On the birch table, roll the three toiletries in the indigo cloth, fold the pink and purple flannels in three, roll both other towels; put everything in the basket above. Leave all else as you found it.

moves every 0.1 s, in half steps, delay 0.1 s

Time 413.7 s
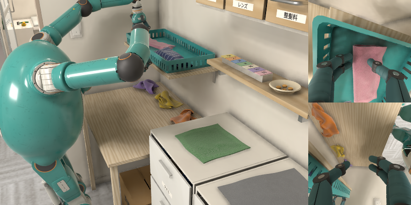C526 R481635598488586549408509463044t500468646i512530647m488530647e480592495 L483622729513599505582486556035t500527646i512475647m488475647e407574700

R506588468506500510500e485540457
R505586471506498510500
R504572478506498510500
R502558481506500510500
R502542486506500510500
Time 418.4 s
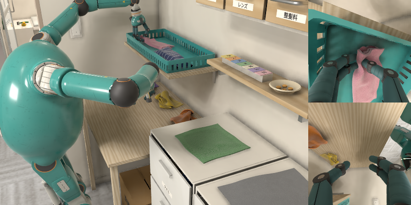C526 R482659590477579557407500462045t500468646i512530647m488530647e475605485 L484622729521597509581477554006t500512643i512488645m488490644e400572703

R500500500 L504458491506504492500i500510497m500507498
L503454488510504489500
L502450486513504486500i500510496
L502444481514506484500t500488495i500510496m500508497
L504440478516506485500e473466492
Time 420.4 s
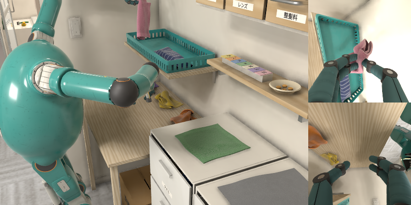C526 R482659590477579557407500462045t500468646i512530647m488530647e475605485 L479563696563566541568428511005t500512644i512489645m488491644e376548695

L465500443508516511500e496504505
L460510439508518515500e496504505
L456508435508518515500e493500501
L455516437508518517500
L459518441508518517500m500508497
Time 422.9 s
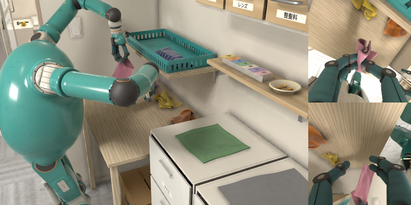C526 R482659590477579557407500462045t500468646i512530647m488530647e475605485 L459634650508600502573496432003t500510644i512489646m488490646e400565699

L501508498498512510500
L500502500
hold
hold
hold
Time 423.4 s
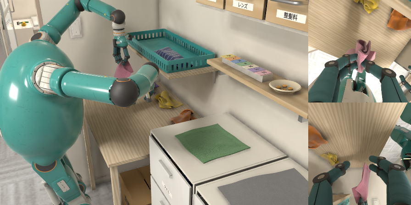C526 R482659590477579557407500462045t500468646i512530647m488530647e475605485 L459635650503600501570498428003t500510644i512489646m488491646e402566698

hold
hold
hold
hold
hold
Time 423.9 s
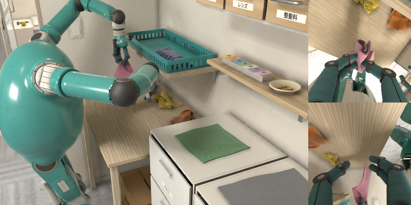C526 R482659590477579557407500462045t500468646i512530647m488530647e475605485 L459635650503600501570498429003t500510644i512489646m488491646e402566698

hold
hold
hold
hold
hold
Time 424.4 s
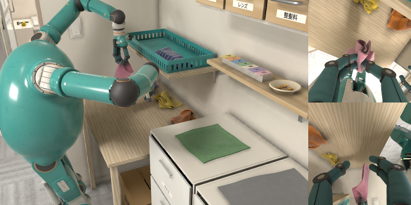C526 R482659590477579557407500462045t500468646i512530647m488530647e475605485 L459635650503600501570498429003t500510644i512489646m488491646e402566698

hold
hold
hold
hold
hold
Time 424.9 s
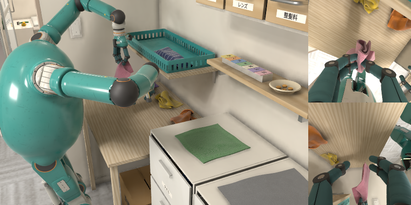C526 R482659590477579557407500462045t500468646i512530647m488530647e475605485 L459635650503600501570498429003t500510644i512489646m488491646e402566698

hold
hold
hold
hold
hold
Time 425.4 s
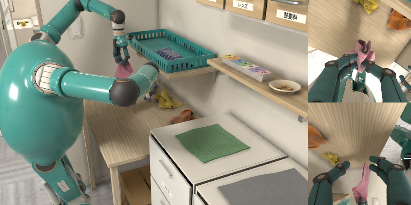C526 R482659590477579557407500462045t500468646i512530647m488530647e475605485 L459635650503600501570498429003t500510644i512489646m488491646e402566698

hold
hold
hold
hold
hold
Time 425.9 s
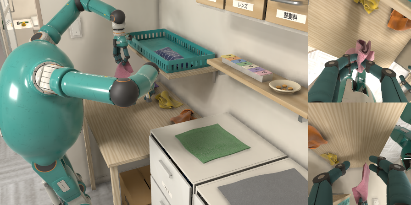C526 R482659590477579557407500462045t500468646i512530647m488530647e475605485 L459635650503600501570498429003t500510644i512489646m488491646e402566698

hold
hold
hold
hold
hold
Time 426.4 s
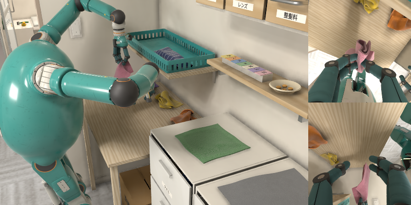C526 R482659590477579557407500462045t500468646i512530647m488530647e475605485 L459635650503600501570498429003t500510644i512489646m488491646e402566698

hold
hold
hold
hold
hold
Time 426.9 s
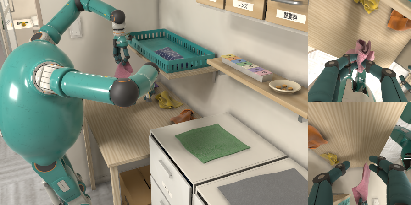C526 R482659590477579557407500462045t500468646i512530647m488530647e475605485 L459635650503600501570498429003t500510644i512489646m488491646e402566698

hold
hold
hold
hold
hold
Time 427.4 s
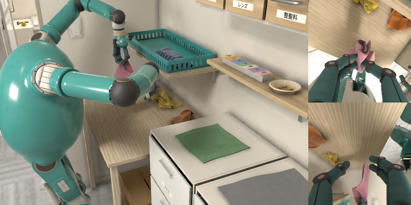C526 R482659590477579557407500462045t500468646i512530647m488530647e475605485 L459635650503600501570498429003t500510644i512489646m488491646e402566698

hold
hold
hold
hold
hold
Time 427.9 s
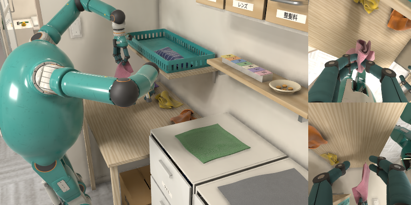C526 R482659590477579557407500462045t500468646i512530647m488530647e475605485 L459635650503600501570498429003t500510644i512489646m488491646e402566698

R499502502502500501500
R492510512511498505500
R482520525520498509500
R470532544524500509500
R461540559526500510500e511550519
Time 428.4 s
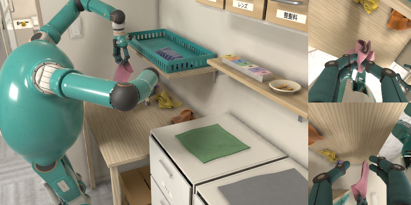C526 R478663596472570566408500462045t500468646i512530647m488530647e476612485 L459635650503600501570498429003t500510644i512489646m488491646e402566698

R458542564526500510500e514556527
R458540564524500509500t500501500i500499500m500499500e512566530
R458536566522500510500e511568536
R460530570521500508500e508564544
R459526572521500508500e506562547
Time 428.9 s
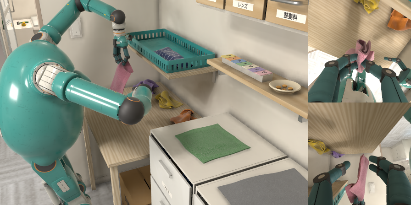C526 R466673615466550580408500461043t500469646i512530647m488530647e479629495 L459635650503600501570498429003t500510644i512489646m488491646e402566698

R461524568521502508500t500501500
R470522554518502509500 L499502502499500502500
R482514538519500507500 L500498500
R490506517
R496502503504500502500
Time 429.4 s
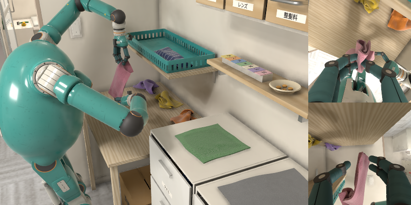C526 R459677628464534587408500461042t500470646i512530647m488530647e477645503 L459635650503600501570499429003t500510644i512489646m488491646e402566698

hold
hold
hold
R500500500
hold
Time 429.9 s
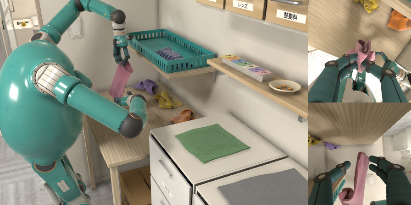C526 R459677628464534587408500461042t500470646i512530647m488530647e477646503 L459635650503600501570499429003t500510644i512489646m488491646e402566698

hold
hold
hold
R497502507t500502500i500497500m500497500
R490504515t500504499i500496499m500496499
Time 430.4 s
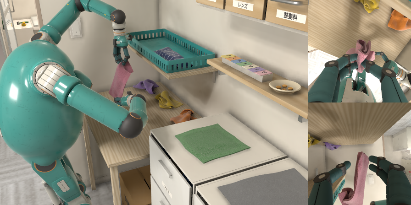C526 R459677628464534587408500461042t500470646i512530647m488530647e477646503 L459635650503600501570499429003t500510644i512489646m488491646e402566698

R486508524t500504500m500496500
R485510531500502500500t500504499i500496499m500497499
R482512533t500508498i500493499m500493499e516490536
R482510533t500505500i500496500m500495500e516488536
R485508526i500496501e510494529
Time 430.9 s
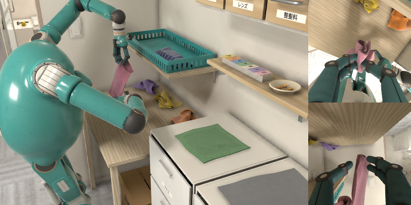C526 R454680637464534587408500462027t500478644i512522646m488522646e480645512 L459635650503600501570499429003t500510644i512489646m488491646e402566698

R490506515498502499500t500500501i500499500m500499500e506496520
R497502507t500506499i500495499m500495499e504496511
R499500502t500502500i500498500m500498500e501496503
Rt500507498i500494499m500494499
Rt500501500i500500501m500500501
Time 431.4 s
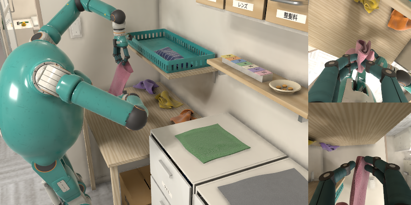C526 R453681639465534587407500463019t500482645i512518646m488518646e481644515 L459635650503600501570499429003t500510644i512489646m488491646e402566698

Rt500506499i500496499m500496499
Rt500499501i500500501m500500501
Rt500504499i500496499m500496499
Rt500499500i500500501m500500501
Rt500506498i500495498m500495498
Rt500499501i500499500m500499500
Rt500505498i500495498m500495498
Rt500510496i500492497m500492497
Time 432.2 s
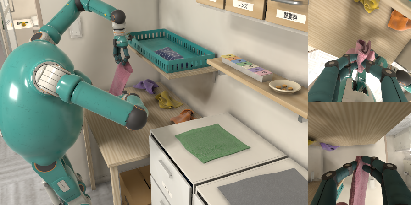C526 R453681639465534587407500463009t500487644i512513645m488513645e481644515 L459635650503600501570499429003t500510644i512489646m488491646e402566698

Rt500512495i500490497m500490497
hold
Rt500507497i500494498m500493498
Ri500494498
Rt500508497
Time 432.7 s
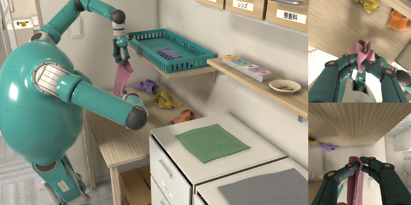C526 R453681639465534587407500463000t500493642i512508644m488509644e481644515 L459635650503600501570499429003t500510644i512489646m488491646e402566698

Rm500493498
Ri500494498
Rt500508497m500492497
Ri500493498
Rt500509496m500491497
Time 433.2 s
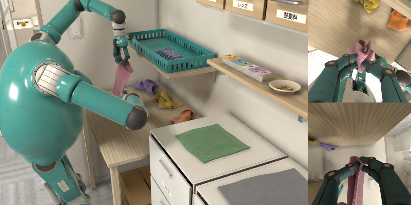C526 R453681639465534587407500463000t500494642i512507644m488509645e481644515 L459635650503600501570499429003t500510644i512489646m488491646e402566698

Ri500492497
hold
Rt500510496
Rm500491496
Rm500490496
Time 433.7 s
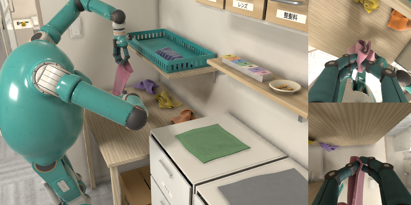C526 R453681639465534587407500463000t500494643i512507645m488509645e481644515 L459635650503600501570499429003t500510644i512489646m488491646e402566698

R503498493493500497500t500510495i500492497 L500502500497492501500
R511494481484498492500 L499506502491480500500
R522488464478500490500e531404495 L498512504489474499500
R528486447476500491500e523406480 L498520504489474499500
R534482438476500491500e510422465 L499524502487474500500
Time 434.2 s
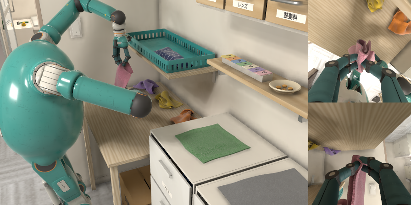C526 R457679631467549581407500462000t500494643i512507645m488509646e486626513 L459638650503600494581494442003t500510644i512490646m488490646e400568701

R534482434477500492500e499438460 L499524502487474500500
R534480438477498492500t500511495e496442463 L499524502489474499500
R530478446477498492500 L499524502489474499500
R523476456477500492500 L499524502487476500500
R519476465477500492500m500489496 L500522500487478500500
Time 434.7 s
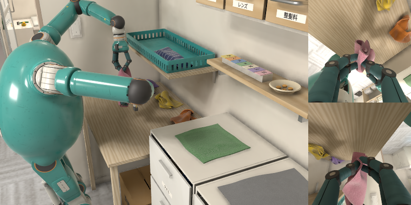C526 R466674615472568568407500462000t500494643i512507645m488509646e485610504 L459645650506598483593488465003t500510644i512490646m488491646e397572705

R519474469477500492500i500491497 L501522498484478501500
R518470471477500492500i500491496 L502524496484478501500
R516466472478500490500 L503524495486478502500e491510509
R514464476478498490500t500512494i500491496 L503524495487478500500e493508506
R513462477477500492500 L503524493485478499500
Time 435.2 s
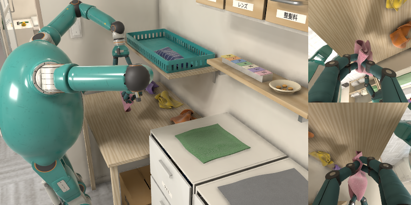C526 R471665606479583552408501462000t500494644i512506645m488508646e484597504 L459651649510595471598485487003t500510644i512490646m488491646e395575708

R514464480477500492500 L502526490484478501500
R512464484477500492500 L502522490486478502500
R510464487477500492500 L504520491487478500500
R510464489479506492500e498458523 L505520489484482501500
R511462492482514496500e495460520 L507520486479484501500
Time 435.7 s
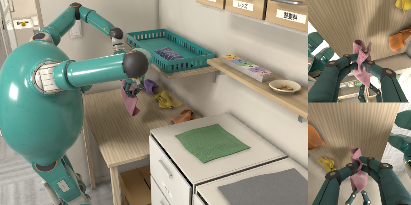C526 R474656601487593534407500464000t500494644i512506645m488508646e483587508 L460657646516590460599487508003t500510644i512490646m488491646e393580710

R512462494481516498500e495464520 L509520480479486501500
R512458494481518498500 L512518475480486500500
R512460494482518496500 L513520473479486501500
R511460496482518496500 L513518473479486501500
R512464499482518496500 L512516475479486501500
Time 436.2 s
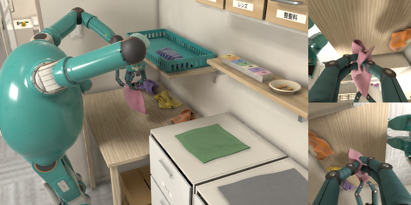C526 R478645599495598519402498480000t500494644i512506645m488508646e482577514 L464662638521581445597491524003t500510644i512490646m488491646e395587712

R510468498481518498500 L510516478479486501500
R507476499481518498500 L508516484479486501500
R506484501484516497500 L507514490481488502500t500488495i500510496m500510496
R506492501488514497500 L504510497486492502500t500489495i500509496m500509496
R504496500494512499500 L500508500491496500500t500490496i500509497
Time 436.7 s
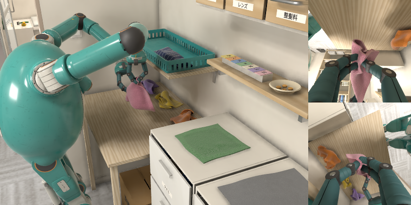C526 R480639599499600505400499495000t500494644i512506645m488508646e481573521 L466666634526572435594498535003t500510644i512490646m488491646e396594713

R504498500498510499500 L500508500495498497500t500492497i500506498m500507498
R503500499498508499500 L500508500496498498500t500498499i500501499m500501499
R503500499498508499500m500489495 L501506503496498500500t500506501i500494501m500494501
R502500501498508499500 L500506504496498500500t500504501i500496500m500495500
R502500501498508499500e496490505 L497506505496498500500t500510501i500490500m500489500
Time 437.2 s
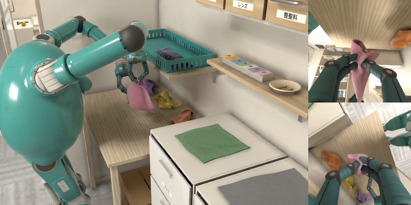C526 R481639599500600502400500504000t500494644i512506645m488508646e481572523 L466668635528568432593499537009t500514645i512487646m488488646e394598714

R503498499498510499500 L497506505496500500500t500505501i500496500m500496500
R503498499498510499500 L498506504496500500500t500509500i500492500m500492500
R502500501498510499500 L498506504494498499500t500502500i500497500m500498500
R502500501498512499500 L499508506495498497500t500506499i500493500m500493500
R503500499498514499500 L498512510495500497500t500502500i500497500m500497500
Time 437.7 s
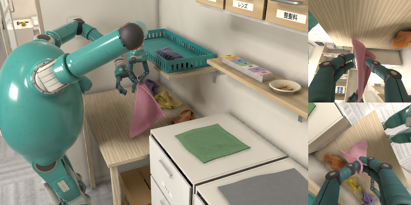C526 R481639599501600500401501514000t500494644i512506645m488508646e480570524 L466669636529564429592501539026t500523646i512479646m488479646e392602716

R501500498498516499500 L496514514495500497500t500505500i500494500m500494500
R501500498498518499500 L493514519495500497500t500503500i500497500m500497500
R500500500498516499500 L493514519493500497500t500505500i500495500m500495500
R502500501498516499500 L494514517493500497500t500503500i500498500m500498500
R502500501498516499500 L496512514495500497500t500505500i500495500m500495500
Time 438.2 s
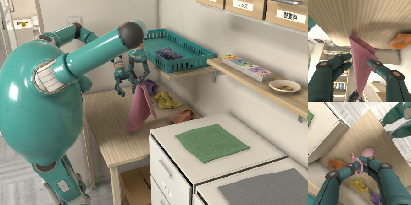C526 R482639599501600498405502531000t500494644i512506645m488508646e480569525 L464673641531559425592500538039t500529645i512472646m488473647e386610718

R500498500498516499500 L498508510495500497500
R501500498498512499500 Li500497500
L499500502498500499500t500501500
R500500500
hold
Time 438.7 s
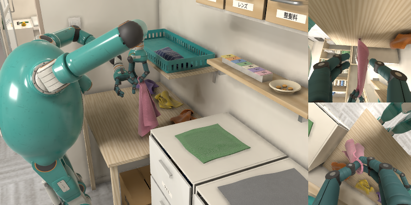C526 R482639598501600497408503538000t500494644i512506645m488508646e480569526 L464674642532556424592500538046t500532645i512469646m488469647e384612719

hold
hold
hold
hold
hold
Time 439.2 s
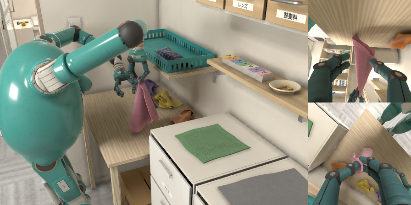C526 R482639598501600497408503538000t500494644i512506645m488508646e480569526 L464674642532556424592500538046t500532645i512469646m488469647e384612719

hold
hold
hold
hold
hold
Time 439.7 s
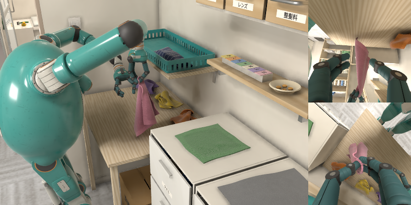C526 R482639598501600497408503538000t500494644i512506645m488508646e480569526 L464674642532556424592500538046t500532645i512469646m488469647e384612719

hold
hold
hold
hold
hold
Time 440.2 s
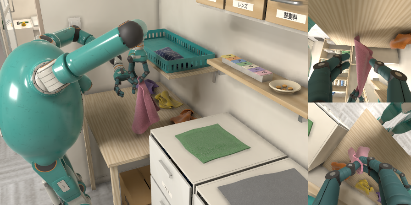C526 R482639598501600497408503538000t500494644i512506645m488508646e480569526 L464674642532556424592500538046t500532645i512469646m488469647e384612719

hold
hold
hold
hold
hold
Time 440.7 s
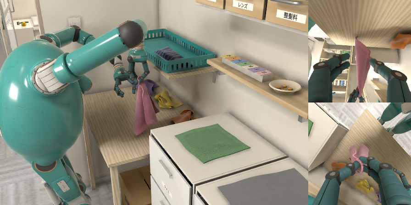C526 R482639598501600497408503538000t500494644i512506645m488508646e480569526 L464674642532556424592500538046t500532645i512469646m488469647e384612719

hold
hold
hold
hold
hold
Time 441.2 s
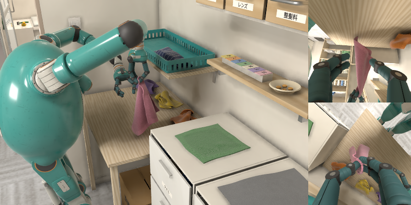C526 R482639598501600497408503538000t500494644i512506645m488508646e480569526 L464674642532556424592500538046t500532645i512469646m488469647e384612719

hold
hold
hold
hold
hold
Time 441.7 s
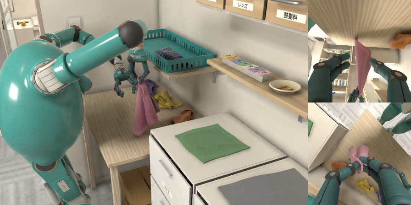C526 R482639598501600497408503538000t500494644i512506645m488508646e480569526 L464674642532556424592500538046t500532645i512469646m488469647e384612719

hold
hold
hold
hold
hold
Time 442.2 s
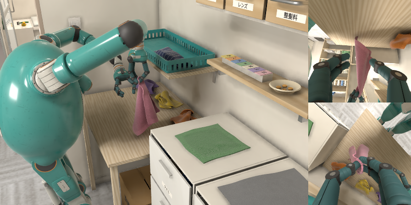C526 R482639598501600497408503538000t500494644i512506645m488508646e480569526 L464674642532556424592500538046t500532645i512469646m488469647e384612719

hold
hold
hold
hold
hold
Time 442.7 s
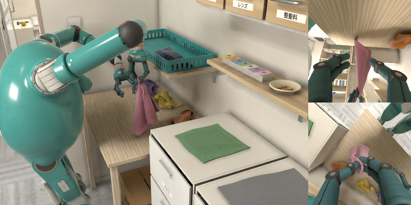C526 R482639598501600497408503538000t500494644i512506645m488508646e480569526 L464674642532556424592500538046t500532645i512469646m488469647e384612719

hold
hold
hold
hold
hold
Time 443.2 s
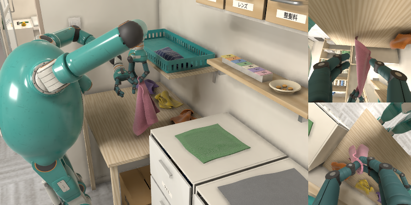C526 R482639598501600497408503538000t500494644i512506645m488508646e480569526 L464674642532556424592500538046t500532645i512469646m488469647e384612719

hold
hold
hold
hold
hold
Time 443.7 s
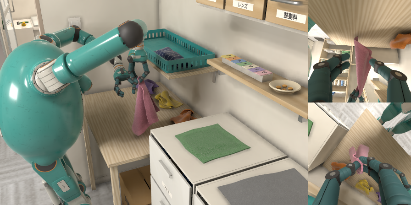C526 R482639598501600497408503538000t500494644i512506645m488508646e480569526 L464674642532556424592500538046t500532645i512469646m488469647e384612719

hold
hold
hold
hold
hold
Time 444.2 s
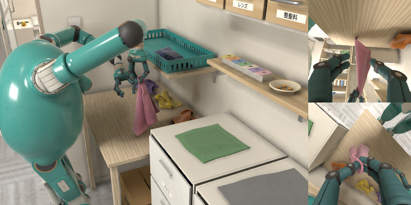C526 R482639598501600497408503538000t500494644i512506645m488508646e480569526 L464674642532556424592500538046t500532645i512469646m488469647e384612719

hold
R500500500500488500500
R500500500500476500500e501500498
R500500500500472500500
R500498500499470502500 L500500500
